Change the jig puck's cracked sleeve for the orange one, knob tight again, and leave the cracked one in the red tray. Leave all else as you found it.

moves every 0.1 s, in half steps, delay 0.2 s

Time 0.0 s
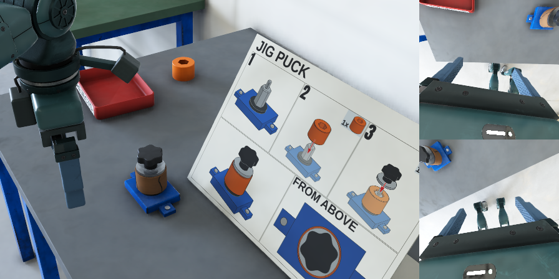C536 R456607380500600500538500407110e419566316 L422613467500600500537500407110e350579466

hold
B502502498
B509507494
B519513488
B528519482
B536525476
B542529472
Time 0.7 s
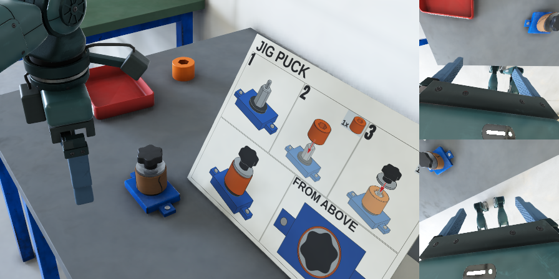C536 R461607383500600500535500406110e422566320 L430613471500600500534500406110e358579473

B546532469
B549534467
B550535466
B548533467
B545531470
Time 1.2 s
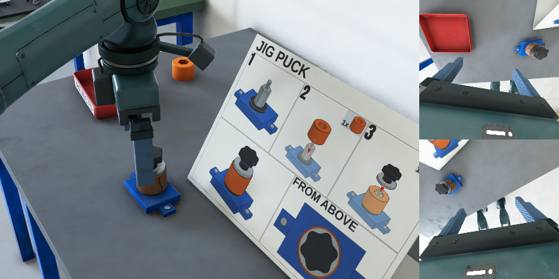C536 R481607392500600500524500403110e435566335 L460613483500600500523500403110e389579493

B540528473
B533523478
B525518483
B516512489
B508505494
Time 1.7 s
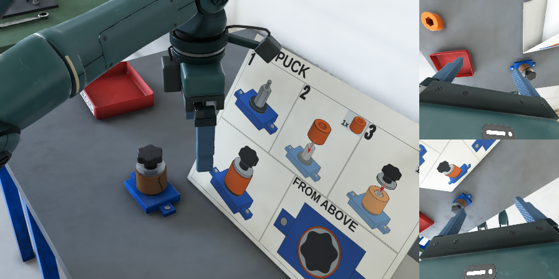C536 R498607399500600500515500401110e447566345 L486614491499600500514500401110e416579508

hold
hold
hold
hold
hold
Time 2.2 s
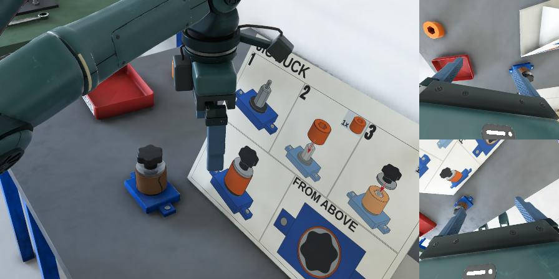C536 R500607398500600500514500401110e448566346 L488613491500600500513500401110e418579508

hold
R492506510500528500497 L502520505500498500494
R486512520500558500494 L506544513500494500483
R482516527500576500500 L511568521500492500500
R481516529500580500497 L513580522500490500478
R481516529500582500500e493494514 L511570517500492500500
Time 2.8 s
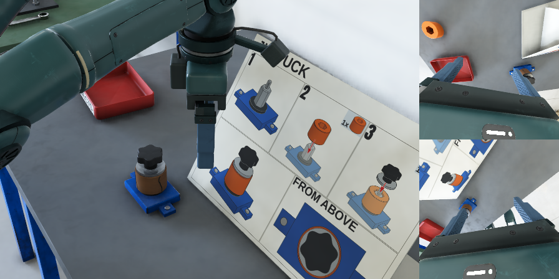C536 R498608401500600500487500401104e447565348 L489619493500600500516500401110e419583511

R481518529500582500497e501500509 L508548514500494500500
R479518529502582501500e498500510 L504522508
R481518529500582500497e498502510
R481516529500584500500 L500500500
R481518529500584500496
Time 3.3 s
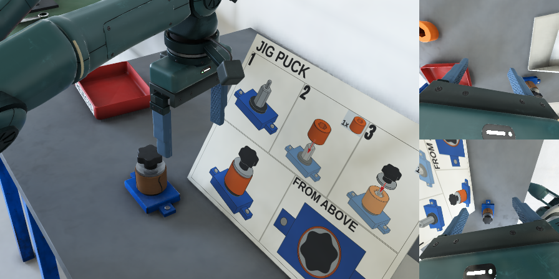C536 R493613409500600500423500436095e445564351 L492632496499600500521500402088e419587514

R479518529500582500500e492496516
R479516529500582500497e500502513
R481516529502582501500
R481518529500584500497e496500518
R481518529500584500500
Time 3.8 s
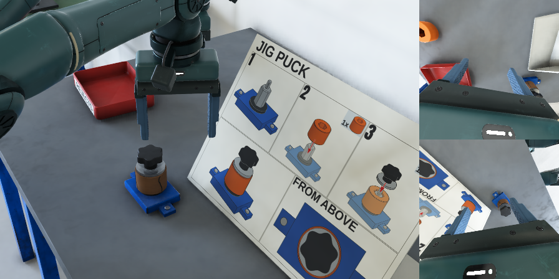C536 R487617416500600500400500506088e444563356 L492632496500600500521500402088e419587514

R481516529500582500497
R479516529500582500500e496502518
R479516529501582498497e498504516
R481518529500584500500e499504515
R481516529500584500497e497502520
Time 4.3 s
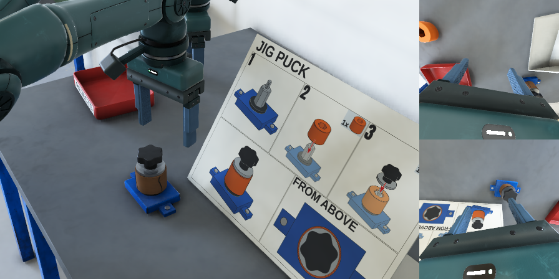C536 R482622424500600500431500572079e442563361 L491632496500600500521500402088e419587514

R481518529500582500500e499506519
R481518529500582500496e497506520
R481518529500582500500e500508517
R481516529500582500500e503508516
R483514524500572500500e502508513
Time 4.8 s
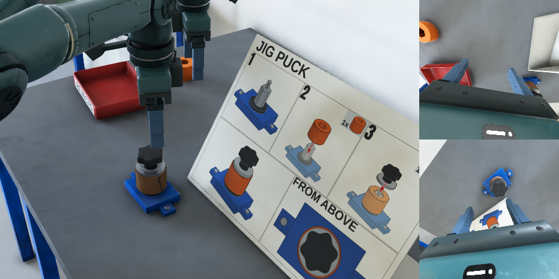C536 R477627432500600500499500600072e442565366 L492632496500600500521500402088e419587514

R487512519500556500500e503508510
R492508510500532500500e505506504
hold
hold
R500500500
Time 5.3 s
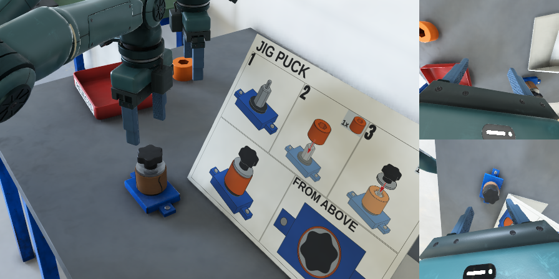C536 R473630436500600499546500589072e443566368 L492632496500600500521500402088e419587514

R500504500500500500493
R503524503502498501500
R504546506502498501491
R504564506500498500500
R502568505500498500496
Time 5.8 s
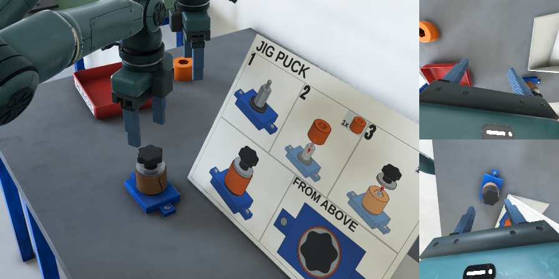C536 R474634437500600500545500589060e444568369 L492632496500600500521500402088e419587514

R501562503e520524503
R501548503
R500526500
hold
R500500500
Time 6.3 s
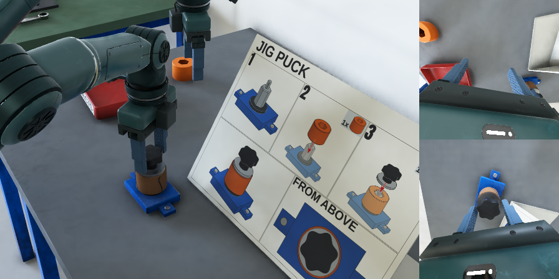C536 R474648438500600500544500590056e448573370 L492632496500600500521500402088e419587514

R500500500500500500460
R499500502500500500460
R500500500500500500460
R500500500500500500460
R500500500500500500490
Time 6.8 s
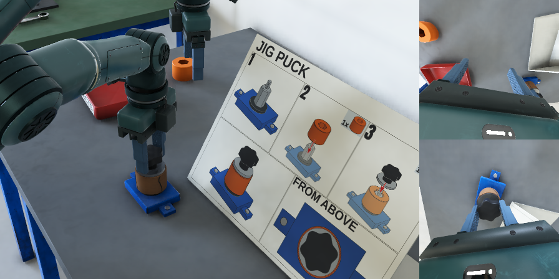C536 R474648438500600500544500590042e448573370 L492632496500600500521500402088e419587514

R500500500500500500490
R500500500500500500490
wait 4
R500500500500496500500
R500500500500488500500
R500500500500460500500
R500500500500430500500
R500500500500406500500
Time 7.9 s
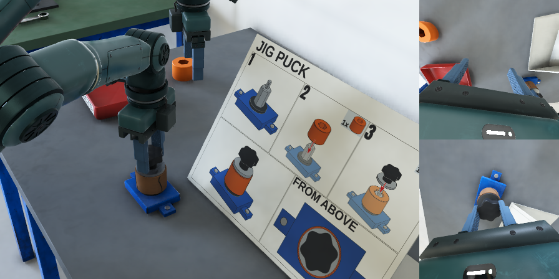C536 R474648438500600500533500594041e449573370 L492632496500600500521500402088e419587514

R500500500500392500500
R500500500500386500500
R500500500500386500500
R501500498500386500500e519522490
R501500498500384500500
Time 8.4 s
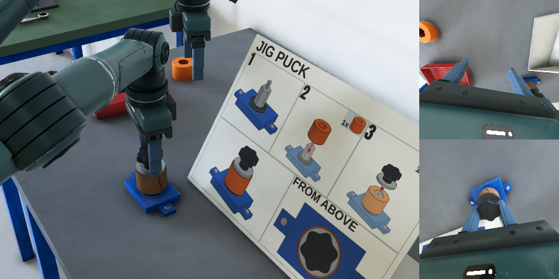C536 R474648438500600500442500582041e456580366 L492632496500600500521500402088e419587514

R501500498500384500500
R501500498500386500500
R501500498500386500500
R501500496500384500500e514520497
R503500497500384500500
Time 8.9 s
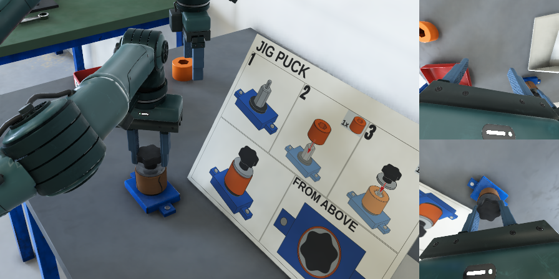C536 R474648438500600500402500481041e460587364 L492632496500600500521500402088e419587514

R503500497500386500500
R503500497500386500500
R503500497500384500500
R503500497500384500500e507516498
R505500498500386500500
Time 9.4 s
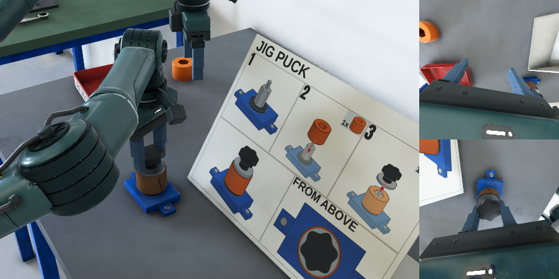C536 R474648438500600500468500405041e463592363 L491632496500600500521500402088e419587514

R504500499500386500500
R504502499500384500500
R504502499500384500500
R504502499500392500500
R504502499500432500500
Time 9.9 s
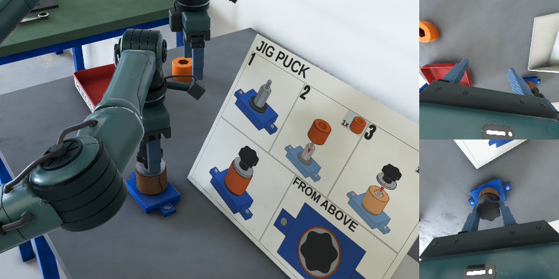C536 R474648438500600500557500418041e465597363 L491632496500600500521500402088e419587514

R504502499500474500500
hold
hold
R500500500500500500500
hold
hold
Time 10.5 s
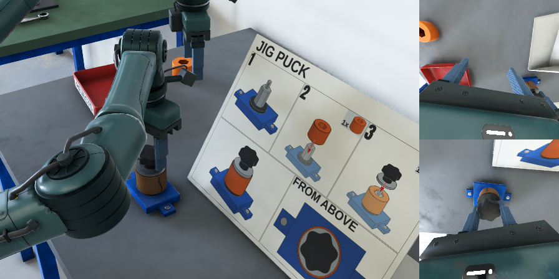C536 R474648438500600500580500440041e466599363 L491632496500600500521500402088e419587514

hold
R502502501500504500512
R503502499500512500500
R503502499500532500500
R500500500500556500500
R499500502500584500500
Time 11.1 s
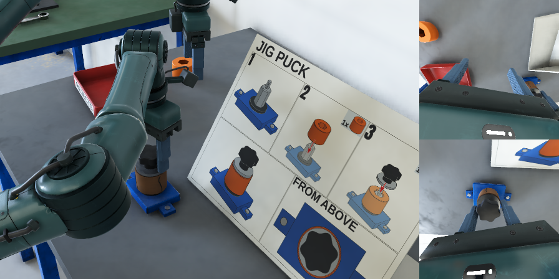C536 R474648438500600500569500428053e466599363 L492632496500600500521500402088e419587514

R499500502500604500500
R500500500500612500500
R500498500500614500500
R498498499500616500500e491476501
R500500500500616500500
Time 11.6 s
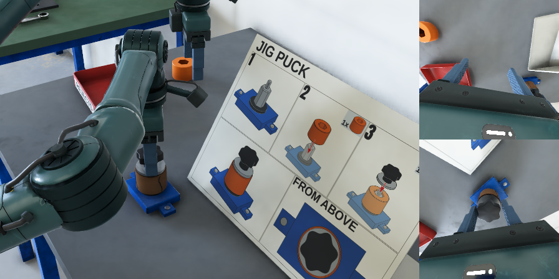C536 R474648438500600500492500400053e464595363 L492632496500600500521500402088e419587514

R500500500500616500500
R500500500500616500500
R500500500500614500500e487474502
R500500500501614498500
R500498500500616500500
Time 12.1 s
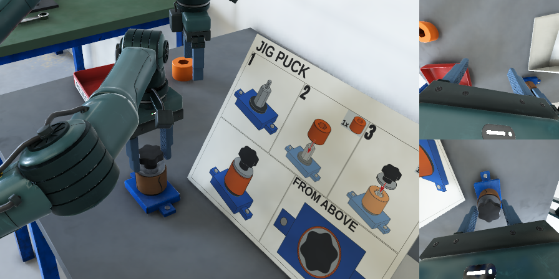C536 R474648438500600499410499457053e462589364 L492632496500600500521500402088e419587514

R498498499500616500500
R500500500500616500500
R499500502500614500500
R500500500500614500500e480472508
R500500500500616500500
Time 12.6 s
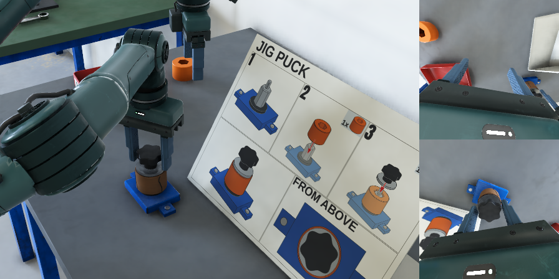C536 R474648438499600500418500557053e458584365 L492632496500600500521500402088e419587514

R500498500500616500500
R500498500500614500500
R500500500500614500500
R497500501500616500500e471472515
R500500500500616500500
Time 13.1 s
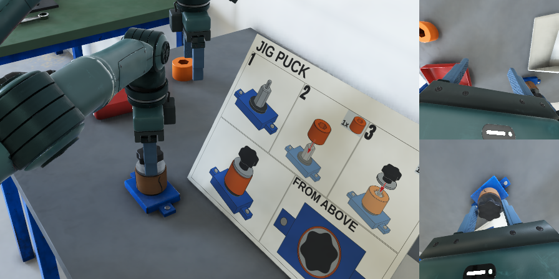C536 R474648438499600500508500600053e453577367 L492632496500600500521500402088e419587514

R500500500500614500500e476480513
R500500500500614500500e489490507
R500500500500606500460e497498501
R500500500500566500460
R500500500500518500460
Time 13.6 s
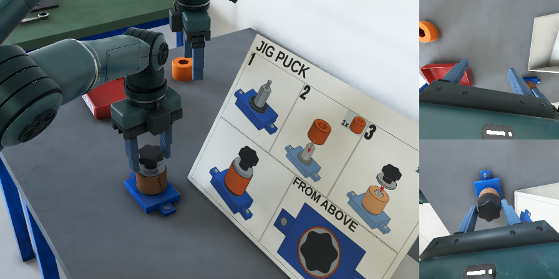C536 R474648438500600501592500539045e448573370 L492632496500600500521500402088e419587514

R500500500500474500460
R500500500500444500490
R498500499500416500490
R498500499500396500490
R498500499500386500500
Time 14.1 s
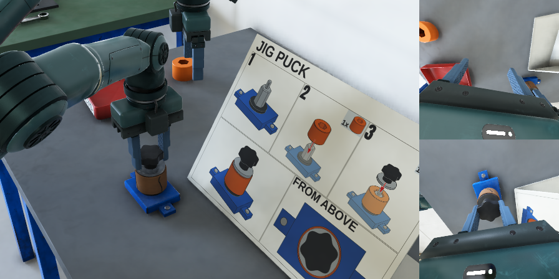C536 R474648438500600501575500567041e451575368 L492632496500600500521500402088e419587514

R498500499500384500500
R498500499500384500500
R498500499500384500500
R499500497500386500500
R499500497500386500500
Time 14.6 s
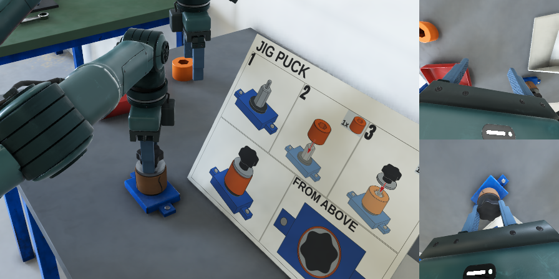C536 R474648438499600500480500598041e457582365 L492632496500600500521500402088e419587514

R499500497500384500500
R499500497500384500500e512520496
R499500497500384500500
R499500497500384500500
R499500497500384500500
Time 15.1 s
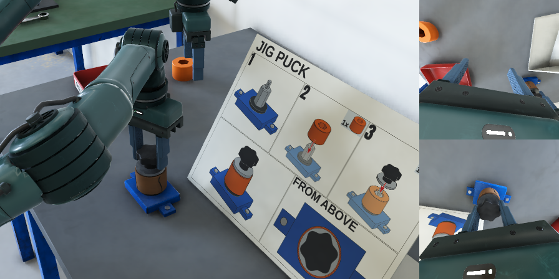C536 R474648438499600500405500532041e461588364 L492632496500600500521500402088e419587514

R499500497500386500500
R499500497500386500500
R501500498500384500500
R501502498500384500500e507514498
R501502498500384500500
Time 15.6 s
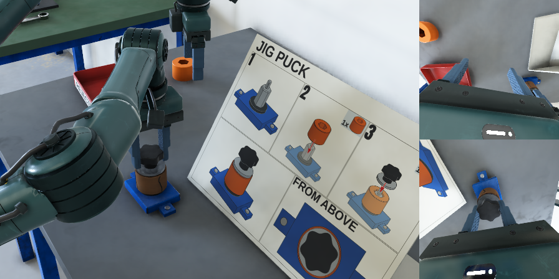C536 R474647438500600500425500434041e464595363 L492632496500600500521500402088e419587514

R501502498500384500500
R501502498500384500500
R501502498500386500500
R501502498500386500500
R501502498500384500500
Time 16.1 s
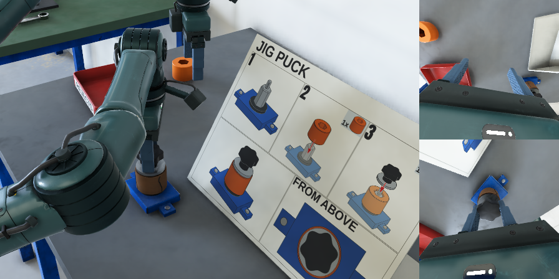C536 R474647438500600500519500402041e466599363 L492632496500600500521500402088e419587514

R501502498500392500500
R501502498500430500500
hold
hold
R501502498500500500500
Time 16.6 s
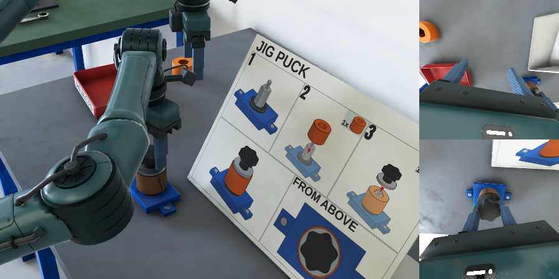C536 R474647438500600500579500439041e467602363 L492632496500600500521500402088e419587514

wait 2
R501502498500504500512
R501502498500512500500
R500500500500532500500
R499500502500556500500e496486501
R499500502500584500500
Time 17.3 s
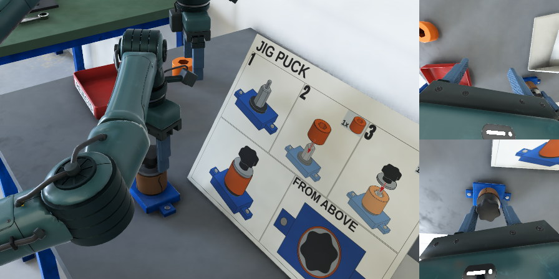C536 R474648437500600500576500435053e467602363 L492632496500600500521500402088e419587514

R500500500500604500500
R500500500500612500500
R500498500500614500500
R498498499500616500500
R498500499500616500500e492478499
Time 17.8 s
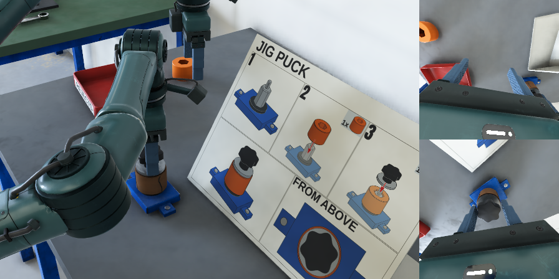C536 R474648438500600499502499400053e465598363 L492632496500600500521500402088e419587514

R500500500501616498500
R500500500501616498500
R500500500500614500500
R500500500500614500500
R499500502500616500500
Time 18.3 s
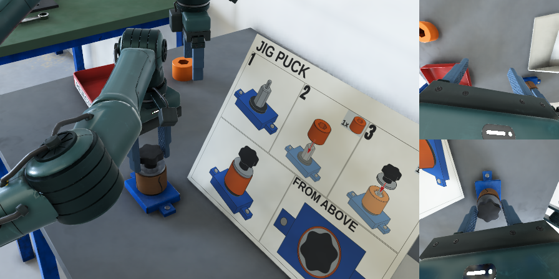C536 R474648437500600499414500448053e463593363 L492632496500600500521500402088e419587514

R500500500500616500500e489476502
R500498500500616500500
R500498500501616498500
R500500500501614498500
R500500500500614500500
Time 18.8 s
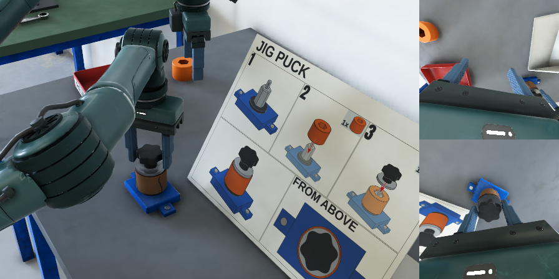C536 R474647438499600499412500548053e460587364 L492632496500600500521500402088e419587514

R500500500502614501500e481472506
R500500500500616500500
R500500500500616500500
R500498500500616500500
R500498500500614500500
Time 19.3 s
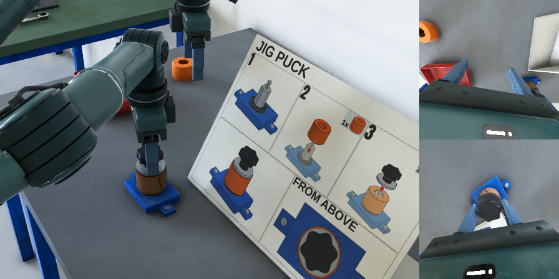C536 R474648438500600500508500600053e456580365 L492632496500600500521500402088e419587514

R500500500500614500500
R499500502500614500500
R500500500500608500460
R500500500500566500460
R500500500500516500460
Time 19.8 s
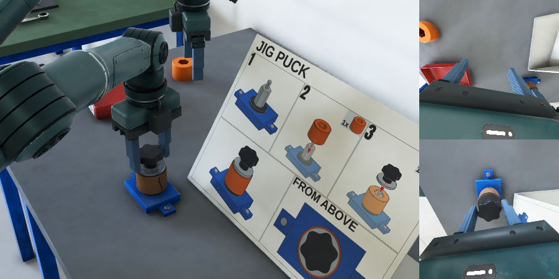C536 R474648438500600500585500553053e450574368 L492632496500600500521500402088e419587514

R500500500500474500460
R500500500500444500490
R498500499500416500490
R498500499500396500490
R498500499500386500500e521522489
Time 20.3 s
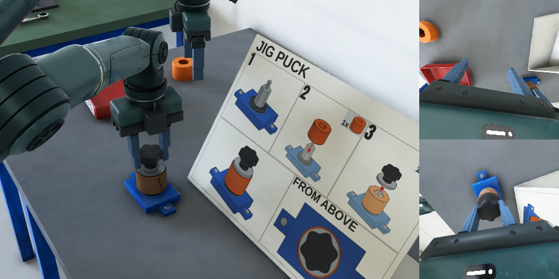C536 R474647438500600500574499567041e452576367 L492632496500600500521500402088e419587514

R498500499500384500500
R498500499500384500500
R498500499500384500500
R499500497500384500500
R499500497500384500500
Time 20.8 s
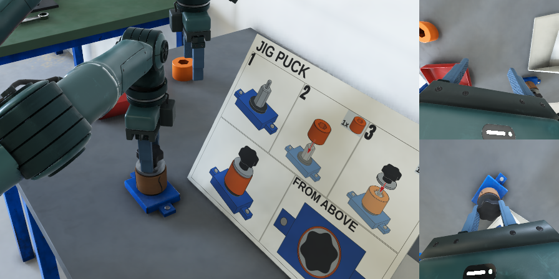C536 R474647438500600500491500600041e457582365 L492632496500600500521500402088e419587514

R499500497500384500500
R499500497498386499500e511520498
R499502497498386499500
R499502497498384499500
R499502497498384499500
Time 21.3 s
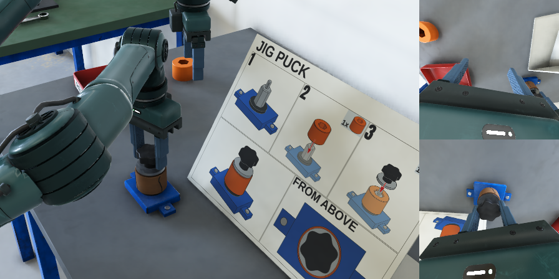C536 R474647438500600500409500542041e461589363 L492632496500600500521500402088e419587514

R499502497498384499500
R499502497498384499500
R501502498498384499500e506514500
R501502498498384499500
R501502498498384499500
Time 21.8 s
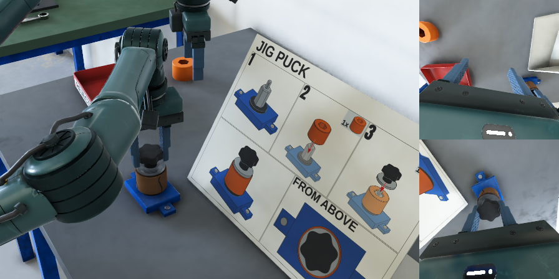C536 R474647438500600500424500435041e464594363 L492632496500600500521500402088e419587514

R501502498500384500500
R501502498500384500500
R501502498500384500500
R501502498500386500500
R501502498500384500500
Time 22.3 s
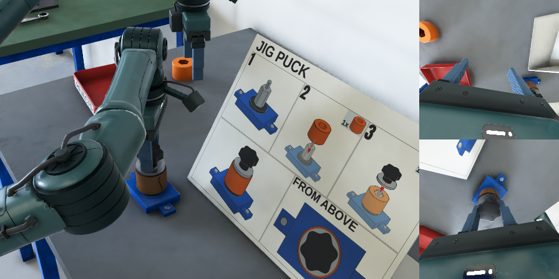C536 R474647438500600500509500400041e466599363 L492632496500600500521500402088e419587514

R501502498500392500500
R501502498500430500500
hold
hold
hold
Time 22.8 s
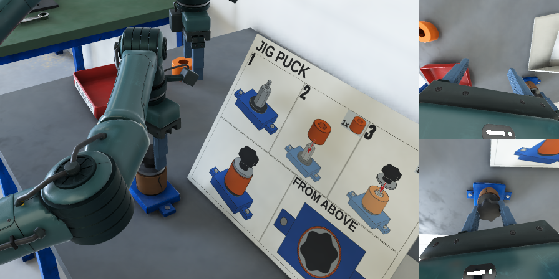C536 R474647438500600500579500439041e467602363 L492632496500600500521500402088e419587514

R500500500500500500500
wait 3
R501502498500504500512
R501502498500512500500
R501502498500532500500
R501502498500556500500
R501502498500584500500
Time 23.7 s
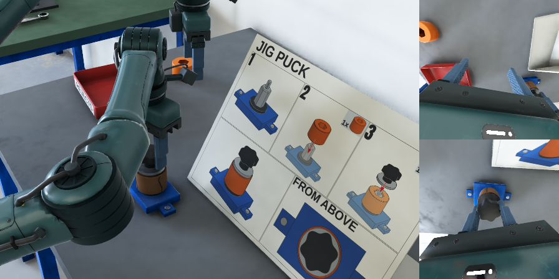C536 R474647438500600500576500435041e467602363 L492632496500600500521500402088e419587514

R500500500500604500500
R499500502500612500500
R499500502501614498500
R500500500500616500500
R500498500500616500500e492478497
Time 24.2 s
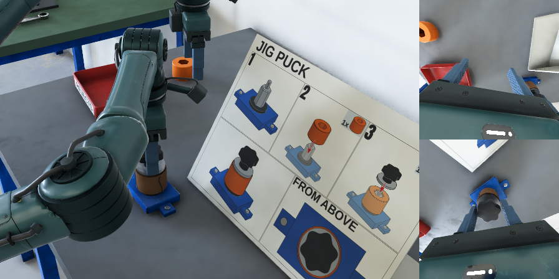C536 R474647438500600500502500400053e466599363 L492632496500600500521500402088e419587514

R500498500500616500500
R498500499500616500500
R500500500500616500500
R500500500500614500500
R500500500501614498500
